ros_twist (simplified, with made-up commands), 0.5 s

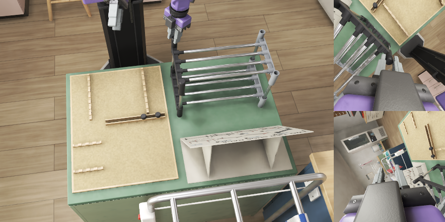R 414 -64 413, 86 -30 -42, -34 29 -90, 32. L 399 153 272, 7 -12 -99, -86 -51 0, 22. Base. Camera 1274 -91 1357, -46 12 -88, 23 97 1

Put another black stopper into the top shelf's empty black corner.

right_twist: {linear: {x: 0.000, y: 0.000, z: 0.000}, angular: {x: 0.00, y: 0.00, z: 0.00}}
right_gripper: {position: 0.032}
left_twist: {linear: {x: 0.001, y: -0.001, z: -0.005}, angular: {x: 0.00, y: 0.00, z: 0.00}}
left_gripper: {position: 0.000}
cmd_vel: {linear: {x: 0.000, y: 0.000}, angular: {z: 0.000}}
